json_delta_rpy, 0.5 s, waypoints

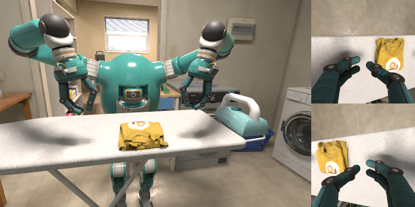R 569 -194 1001, 6 24 -97, -5 -97 -24, 12, tips 0 -15 146, 12 14 147, -12 14 147. L 591 152 1006, 4 -26 -97, -8 -96 25, 12, tips 0 15 146, 12 -14 147, -12 -14 147. Camera 1114 -94 1165, -94 22 -28, 22 98 2

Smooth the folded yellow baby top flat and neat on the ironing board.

{"right": {"position": {"x": 1.4, "y": 10.5, "z": -12.7}, "rotation": {"roll": -2.0, "pitch": 3.1, "yaw": -12.0}, "grip": 0.21, "thumb": {"thumb_x": 0.0, "thumb_y": -7.0, "thumb_z": 0.0}, "index": {"index_x": 0.0, "index_y": 7.0, "index_z": 0.0}, "middle": {"middle_x": 0.0, "middle_y": 8.0, "middle_z": 0.0}}, "left": {"position": {"x": 3.9, "y": -8.3, "z": -13.5}, "rotation": {"roll": 2.1, "pitch": 3.0, "yaw": 12.4}, "grip": 0.31, "thumb": {"thumb_x": 0.0, "thumb_y": 13.9, "thumb_z": 0.1}, "index": {"index_x": 0.0, "index_y": -13.9, "index_z": 0.0}, "middle": {"middle_x": 0.0, "middle_y": -13.8, "middle_z": 0.0}}}
